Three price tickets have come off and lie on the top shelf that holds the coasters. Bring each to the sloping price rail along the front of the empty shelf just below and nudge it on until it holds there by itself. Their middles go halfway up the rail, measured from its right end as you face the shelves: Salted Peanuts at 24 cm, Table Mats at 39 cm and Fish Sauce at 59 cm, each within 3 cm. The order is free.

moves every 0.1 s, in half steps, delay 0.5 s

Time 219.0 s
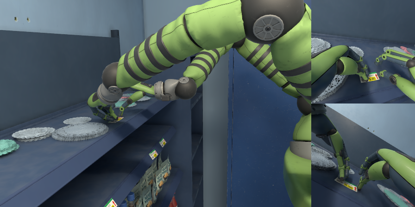C510 R461543481426567512435425513025t511521646i523561644m506561644e580482531 L459546467520571567595501470000t515465646i523455644m506456643e545480367

Rt507497500
R499506496496500501500t508497500
R500506497488500504500
R501506502476500508500t508497500
R504508505469500512500t508497500e493522530
R502508506463500511500t509497500e492526536
R502508506461500512500
R502508506460500513500
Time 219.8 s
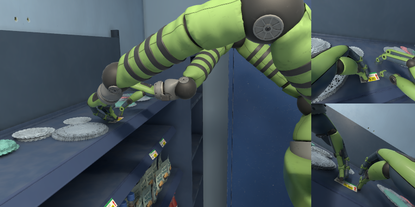C510 R461543481427567512435426513025t513521646i523561644m506561644e580482532 L459546467520571567595501470000t515465646i523455644m506456643e545480367

R504510505458500515500
R504510505458500515500
R501510502469500512500t507496500
hold
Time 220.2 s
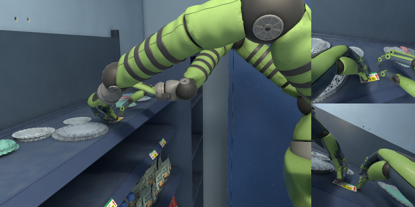C510 R461544483424565503438425525025t514521646i523561644m506561644e580484537 L459546467520571567595501470000t515465646i523455644m506456643e545480367

hold
R500504490494498502500t505494500
hold
Rt504494500
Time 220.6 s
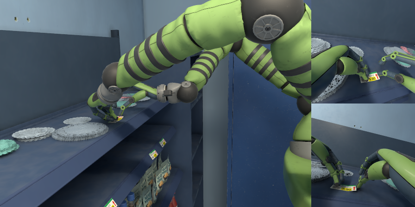C510 R462544484420559490443428540023t516523647i523561644m506561644e580487542 L459546467520571567595501470000t515465646i523455644m506456643e545480367

Rt504493500
hold
R499500488t503493499
R499496488t503493499
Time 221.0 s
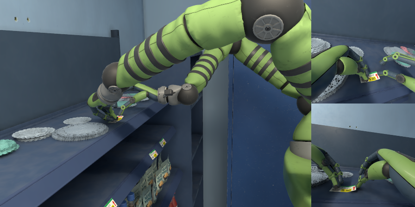C510 R462544484418556487444429544023t517523647i523561644m506561644e580488543 L459546467520571567595501470000t515465646i523455644m506456643e545480367

R499492488
R499488488t503493499
R499484486
R499484486494500502500
R500492490484500505500
R502500496473500508500
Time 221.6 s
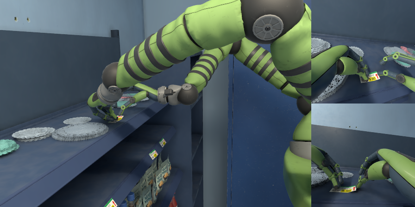C510 R462544484418556487444429544024t516521647i523561644m506561644e580488543 L459546467520571567595501470000t515465646i523455644m506456643e545480367

R502502503475502507500t498498500
R502500503482500506500t496502500 L502506496
hold
hold
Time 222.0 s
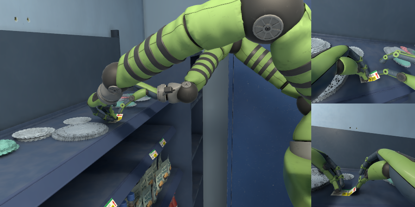C510 R461541483418556486445430544025t517521647i523561644m506561644e580488542 L459546467520571567595501470000t515465646i523455644m506456643e545480367

hold
R503498500t500501500 L503506498
L503504498
L503498498
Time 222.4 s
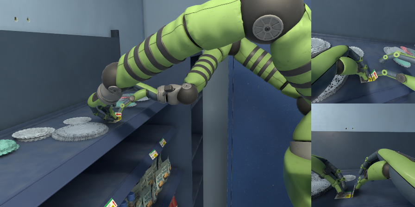C510 R461542482416551479447434553027t516519647i523561644m506561644e579490544 L459546467520571568595501470000t515465646i523455644m506456643e545480367

R503498500504500499500 L502490496
R502496496516500495500 L501474489
R500492493528498491500 L501458479
R500492490534488492500e511482491 L501440462497500502500
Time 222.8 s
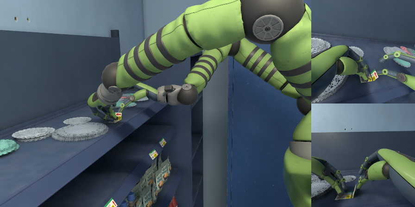C510 R461542482416550479447434553025t515521647i523561644m506561644e579490544 L459546467520571568595501470000t515465646i523455644m506456643e545480367

R501492492534474494500 L500432444492500503500
R501496494532464496500 L501428426488500504500
R500496497530458497500 L502430415484500505500
R499498496529456495500 L504432406484500505500
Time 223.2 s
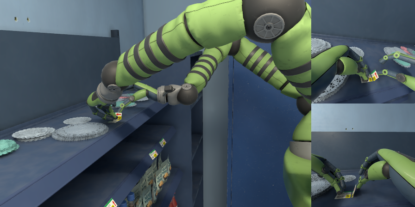C510 R461542482417553482446432549025t515521647i523561644m506561644e580489543 L459544465521571567595501470000t515465646i523455644m506455643e547478366

R499500496528454496500 L505438405481500505500
R499500496528454496500 L506448412484500505500
R501500494528454496500 L507454424485500504500
R501500494528454496500 L508466438488500504500
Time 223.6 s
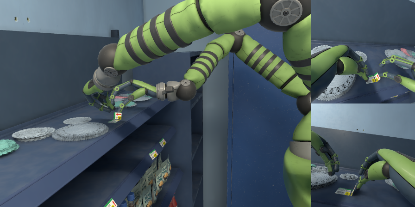C510 R461541481422559479438427527025t515521647i523561644m506561644e583486545 L458534455519575564595501470000t515465646i523455644m506455643e553473365

R501500494528454496500 L509474453490500503500
R501500494528454496500 L507482470
R499500496528454496500
R499500496528456496500
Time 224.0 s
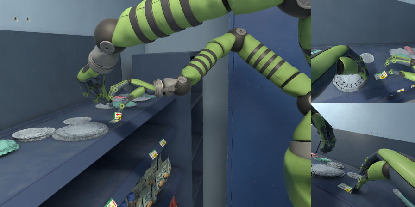C510 R461541479429564471433426500025t515521647i523561644m506561644e586486550 L459525441517581557595501470000t515465646i523455644m506455643e560469363

R499500496528456496500
R500498497528456496500
R500498497528456496500
R500500497528456496500e459590519
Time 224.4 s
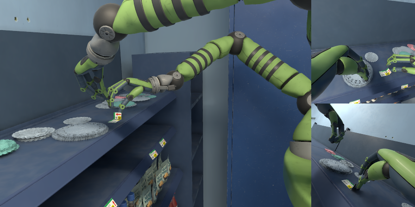C510 R461542477438570465435429472025t515521647i523561644m506561644e586492556 L459522435516583553595501470000t515465646i523455644m506455643e563467362

R500500497528454496500
R502500493528454496500
R504500492528454496500
R504500492528454496500
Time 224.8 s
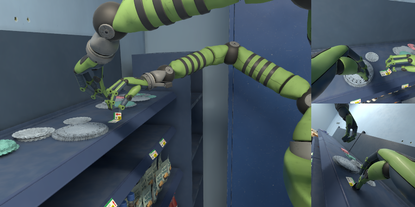C510 R461543476449577463443437447025t515521647i523561644m506561644e582504563 L459522435516583553595501470000t515465646i523455644m506455643e563467362

R504500492526456495500
R504500495519468495500
hold
R504498499504492499500
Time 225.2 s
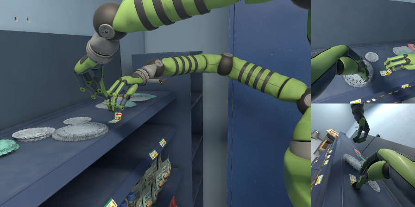C510 R461543475459584464458447426025t515521647i523561644m506561644e575515562 L459522435516583553595501470000t515465646i523455644m506455643e563467362

hold
hold
hold
hold
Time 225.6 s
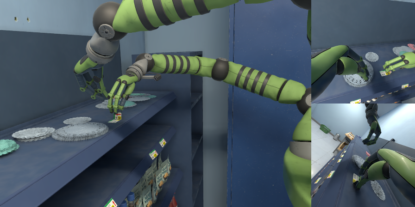C510 R462544474467588466472457414025t515521647i523561644m506561644e569518556 L459522435516583553595501470000t515465646i523455644m506455643e563467362

hold
R503500500t500505500i500494500m500495500
R504502502
R504502505t500505500i500494500m500495500
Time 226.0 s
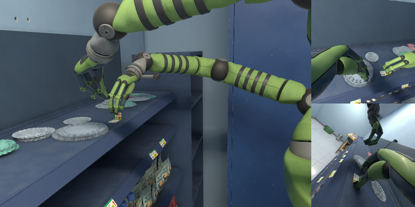C510 R462544474468589467473458414025t515521647i523561644m506561644e569518555 L459522435516583553595501470000t515465646i523455644m506455643e563467362

R504502505t500504500i500494500m500495500
R505502506t500504500i500494500m500495500
R505502506t500504500i500494500m500495500
R505502506t500504499i500494499m500495500
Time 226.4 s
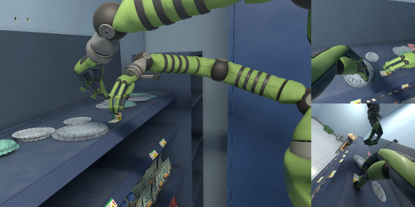C510 R462544474468589467473458414018t515524647i523557644m506557644e569518555 L459522435516583553595501470000t515465646i523455644m506455643e563467362

R505502506t500504499i500495499m500495500
R505502506t500504500m500495500
R505500506t500501500i500499500m500499500
R505502506t500506500i499496498m500499499
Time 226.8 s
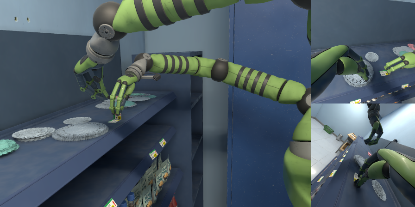C510 R462545475468589467473458414007t515528647i523550644m506552644e569519556 L459522435516583553595501470000t515465646i523455644m506455643e563467362

R505500506t501512500i498493497m499497498
R502494503t501515499i498491496m499496498
R502484499m499496498
R501472494i498490495m500495497
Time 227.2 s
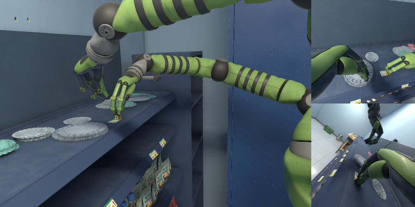C510 R462545476468589467473458414000t515531646i523546644m506547644e570519557 L459522435516583553595501470000t515465646i523455644m506455643e563467362

R500462490
R499454486
R501446482
R510434480
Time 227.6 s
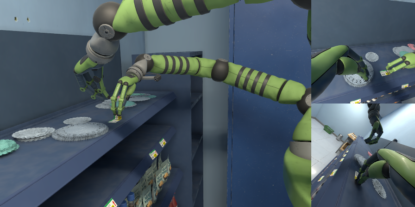C510 R463545477468589466473457414000t515534646i523546644m506547644e570519557 L459522435516583553595501470000t515465646i523455644m506455643e563467362

R518430481
R519444485
hold
hold
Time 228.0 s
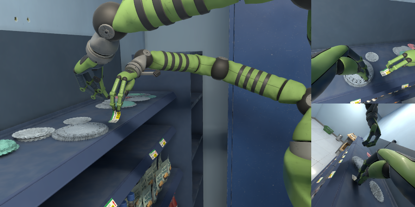C510 R462539475468589467473458414000t515534646i524545643m506547644e569516554 L459522435516583553595501470000t515465646i523455644m506455643e563467362

hold
hold
hold
R543488490502500509500
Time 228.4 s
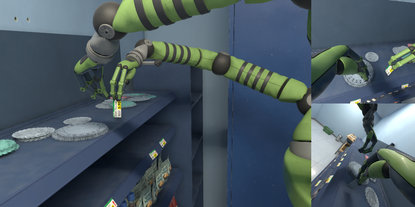C510 R464530472468589467473458414000t515534646i524545643m506547644e570511552 L460522435516583553595501470000t515465646i523455644m506455643e563467362

R583482479503498518500
R620490473505498529500t502514499
R637508468504496538500e600466590
R635540469505496542500
R626566471504494545500
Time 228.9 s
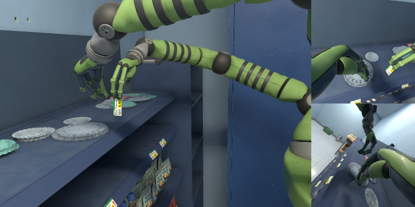C510 R464530472468589467473458414000t515534646i524545643m506547644e571510553 L459522435516583553595501470000t515465646i523455644m506455643e563467362

R610592476505494546500
R594610481505494546500
R576624487505494546500
R559632492505494546500
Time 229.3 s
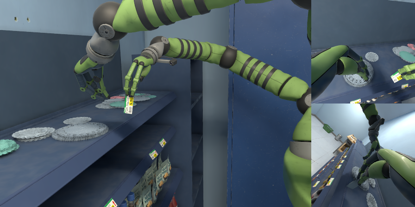C510 R480528468455583468480456412000t515534646i524545643m506547644e586503566 L460522435516583553595501470000t515465646i523455644m506455643e563467362

R542638495505494546500
R526640500505494546500
R508642504505494546500
R495642509505494546500
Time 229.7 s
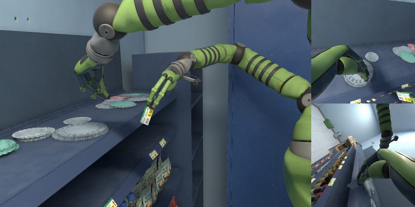C510 R495542465436571470493455411000t515534647i524545643m506547644e596502574 L460522435516583553595501470000t515465646i523455644m506455643e563467362

R480640513507494545500
R468636514505496542500e459670522
R458622515504498532500e467660513
R453608518t503513499i497491496m500495498e476636506
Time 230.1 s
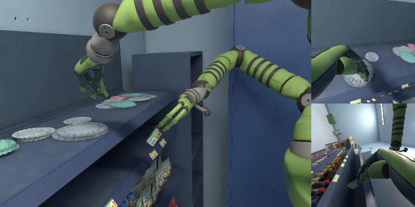C510 R500562464421554469507458409000t515534646i524545643m506547644e593510577 L459522435516583553595501470000t515465646i523455644m506455643e563467362

R457580526
R466556534
R472538536504504499500
R476528534508510497500
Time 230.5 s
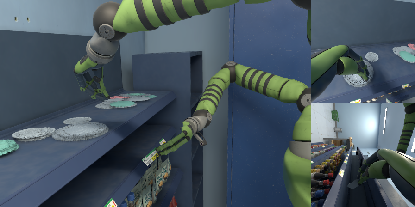C510 R496583466412534468519463409000t515534647i524545643m506547644e587534580 L459522435516583553595501470000t515465646i523455644m506455643e563467362

R476522528512516496500
R477520520514522495500
R477518513518526494500
R478518507522532493500
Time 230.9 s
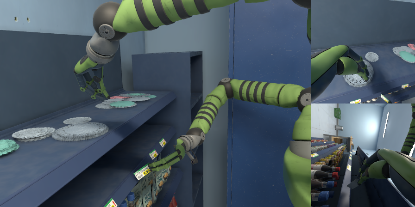C510 R489595470410529468521465409000t515534647i523545644m507547644e586546580 L459522435516583553595501470000t515465646i523455644m506455643e563467362

R480514503524534492500
R481512502524534492500
R484510505519526495500
R488508504
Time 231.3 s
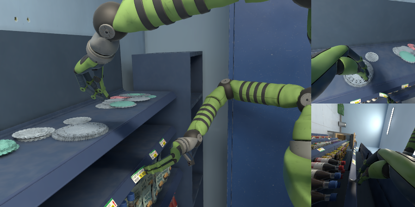C510 R485599475408533477513470405000t515534647i523545644m507547644e583542578 L460522435516583553595501470000t515465646i523455644m506455643e563467362

R494506505
hold
hold
hold
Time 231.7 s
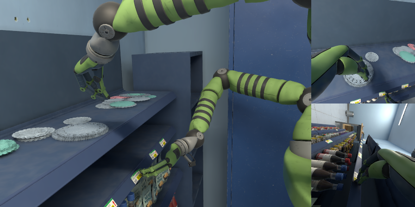C510 R481602476408538497496481402000t515534647i523545644m507547644e575526567 L459522435516583553595501470000t515465646i523455644m506455643e563467362

Rt500499500i500504500m500504500
Rt500499500m499504500 L503498500
Rt500499500i500504500m499504500
Rt501499500i499504500m499504499
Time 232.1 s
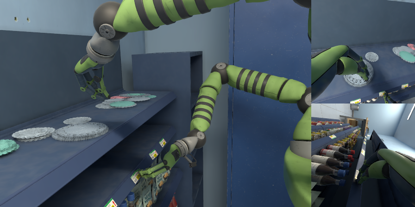C510 R481602476408538502491485402000t515534647i523545644m507547644e573523564 L460522434516583553595501470000t515465646i523455644m506455643e563467362

Ri499504500m500504499
Ri500504500m501504500
Ri501504500m501506501
Ri501505500
hold
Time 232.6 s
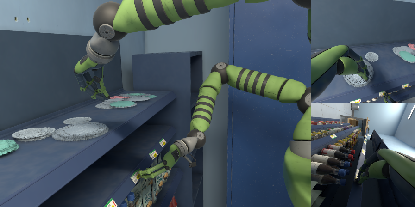C510 R480603477408538503491485402000t514535646i523550644m506552644e573524564 L460522435516583553595501470000t515465646i523455644m506455643e563467362

hold
hold
R503496490508512497500
R502494483516524495500 Li500502499
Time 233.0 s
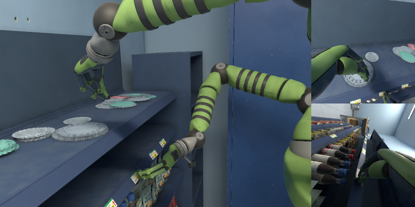C510 R480603477408539503491485402006t515536646i523555644m506558644e573524564 L460522435516583553595501470000t515465646i523455644m506455643e563467362

R502494476524536492500
R500494477528540491500e456424375 Li499503499
R498496481530542490500
R497498482530544490500
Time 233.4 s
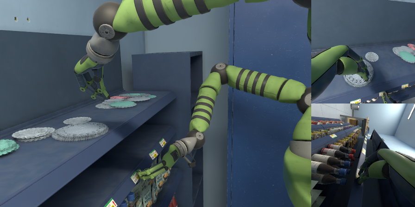C510 R480603477408539504490486402009t515535646i524558644m507560644e573523563 L460522435516583553595501470000t515465646i523455644m506455643e563467362

R495498484531544491500
R495500484528542491500
R499500488522532493500
Ri501499501
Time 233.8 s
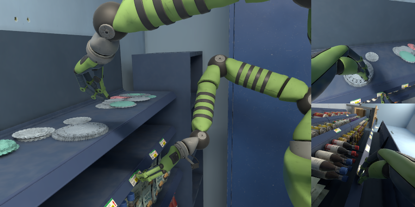C510 R479603475412541526471499404009t515534646i524558644m507560644e566512546 L460522434516583553595501470000t515465646i523455644m506455643e563467362

Ri501498501
Ri501498501 Li500502499
Ri501499501
Ri501501501
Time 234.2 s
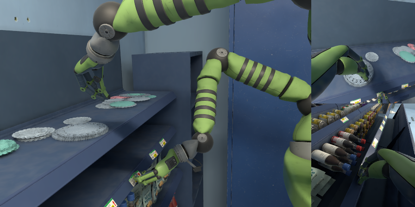C510 R479603473422539550452514413010t515534646i523557643m507560644e562505527 L460522434516583553595501470000t515465646i523455644m506455643e564467362

Rt500491500i499501499m500497499 Li499502499
Rt500485500i499506499m500501500
R500500503t500484500i499506499
Rt500493500i499506500
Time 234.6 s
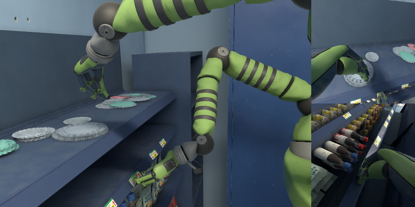C510 R479603473425538554449517416009t515534646i524556644m507560644e561505524 L460522434516583553595501470000t515465646i524455644m506455643e563467362

Rt499500500i499506501
R498498501496500495500t500502500
R498496501494502492500t500502500i500505502
R497496502490502487500
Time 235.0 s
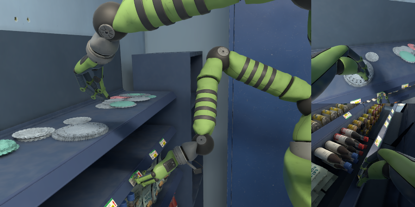C510 R479603474425538554449517416023t515521647i523558643m507560644e561505524 L460522434516583553595501470000t515465646i523455644m506455643e563467362

R496496501491504485500e507490512
R496496501491504485500i501505503
R496496501489504483500i502506503
R497496502489504483500
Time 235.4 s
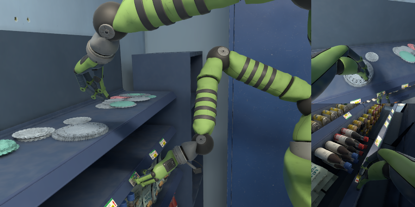C510 R479603474426540553449517416025t515520647i522560642m507561644e562504524 L460522434516583553595501470000t515465646i523455644m506455643e563467362

R498496504491504485500
R501498514491502489500i502507502
R506500528i502507502m499500500
R511502540i501507502
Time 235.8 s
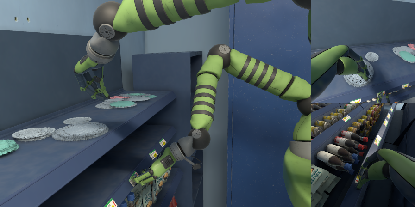C510 R479603473430549553449517416024t515521647i522559643m507561644e563502525 L460522434516583553595501470000t515465646i523455644m506455643e563467362

R512504549
R513504553497498500500
R513504553496494501500i501502501e519508561
R509502544496494501500e516508553
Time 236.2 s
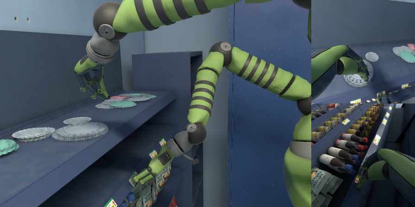C510 R479603474434556551449517416025t515521647i523562644m506561644e565500527 L460522434516583553595501470000t515465646i523455644m506455643e563467362

R507500532497496502500i500500501e513508543
R516492518495494504500e516498533
R527482509494492502500i500499501e523492533
R526482505494492502500i500498500e521490527
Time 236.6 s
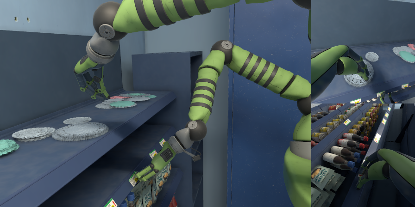C510 R481603480434557549451516414026t515521647i524564644m506561644e567499533 L460522434516583553595501470000t515465646i523455644m506455643e563467362

Ri499497499
Li499503499
hold
Ri500499499
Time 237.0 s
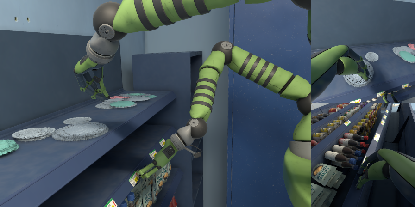C510 R483602484431557544454513412026t515521647i524564645m506561644e570499540 L459523435516583553595501470000t515465646i523455644m506455643e563467362

hold
R502498496 L503498500
R495498474
R484498447
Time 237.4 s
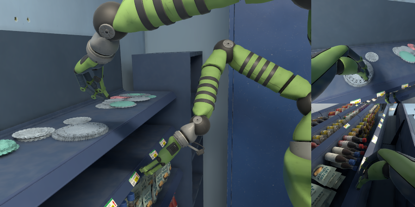C510 R485601484430558542456511411025t515521647i523561644m506561644e572498542 L460522434516583553595501470000t515465646i523455644m506455643e563467362

R474500424e462516441
R468504419e458522436
R466508430e462526444
R468512449e469526456
R474512470
R480510487
